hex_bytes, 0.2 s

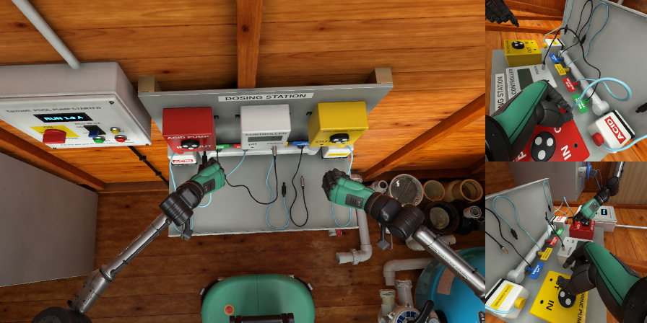R 255 898 203, -3 65 76, -100 0 -4, 10, tips 15 29 124, 15 65 125, 6 43 74, -10 40 66, -22 39 60. L -97 956 238, -26 70 66, -96 -18 -19, 0, tips 13 -36 126, 16 -53 126, 6 -44 66, -10 -42 58, -21 -41 53. Camera 1156, 1 97 26, 100 -1 0

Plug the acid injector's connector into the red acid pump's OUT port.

800800800800800800E3D8008008008008008008008008008008008008008008007FE80180C800800800FFF800800800800800800800800800800800800800800800
